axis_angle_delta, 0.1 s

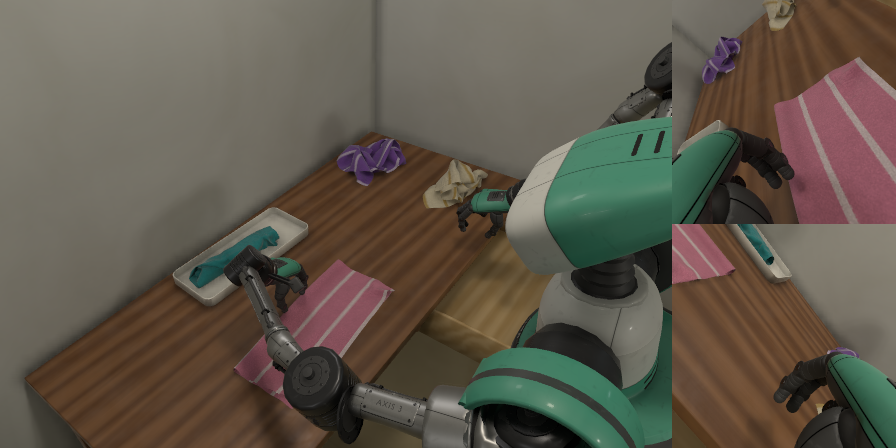R 360 -426 870, 19 -14 -97, 97 16 16, 45, tips 15 17 124, 24 77 125, 6 76 125, -10 40 66, -21 39 59. L 625 -15 842, 1 -5 -100, -10 99 -5, 45, tips 15 -17 124, 24 -77 125, 6 -76 126, -10 -40 66, -21 -39 60. Base. Camera 50 593 1708, 46 -63 -62, -83 -56 -4

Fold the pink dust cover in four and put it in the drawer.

right position: 3.2 3.4 1.2; rotation: 0.50 0.04 0.86 5.8; gripper: 4.5; thumb: 0.0 0.0 0.0; index: 0.0 0.0 0.0; ring: 0.0 0.0 0.0; little: 0.0 0.1 -0.1
left position: 0.1 -0.5 -0.3; rotation: 0.64 -0.30 -0.71 0.7; thumb: 0.0 -0.1 0.0; index: 0.0 0.0 0.0; middle: 0.0 0.0 0.0; ring: 0.0 0.0 0.0; little: 0.0 -0.1 -0.1
base: 0.0 0.0 0.0
